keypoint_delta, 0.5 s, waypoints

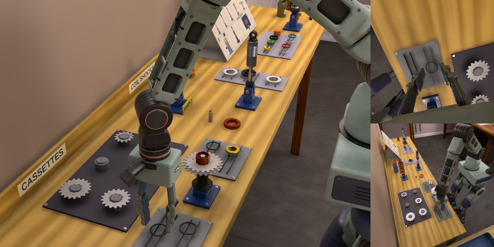R -65 763 832, 0 100 1, -92 -1 39, 48. Base. Camera 806, 0 53 85, 100 0 0

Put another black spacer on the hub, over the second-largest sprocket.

R502516500500499500500499500 B500500500
